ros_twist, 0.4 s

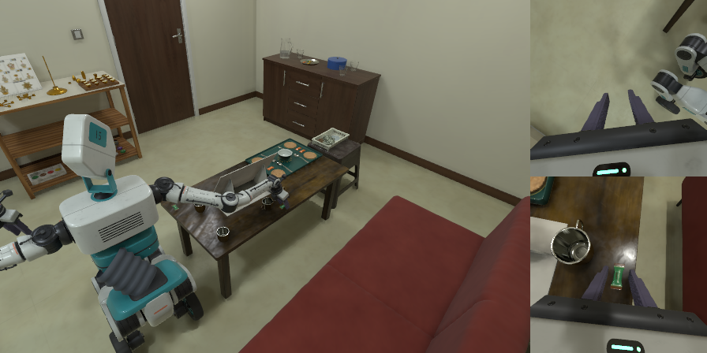R -136 -874 17, 2 -41 -91, -100 -2 -1, 48. L 335 328 218, 18 -19 -97, -71 -71 0, 45. Base. Camera -1081 147 1245, 60 -54 -59, -66 -75 2

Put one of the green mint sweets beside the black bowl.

right_twist: {linear: {x: 0.000, y: 0.000, z: -0.003}, angular: {x: 0.00, y: 0.00, z: 0.00}}
right_gripper: {position: 0.008}
left_twist: {linear: {x: 0.000, y: 0.000, z: 0.000}, angular: {x: 0.00, y: 0.00, z: 0.00}}
left_gripper: {position: 0.045}
cmd_vel: {linear: {x: 0.000, y: 0.000}, angular: {z: 0.000}}
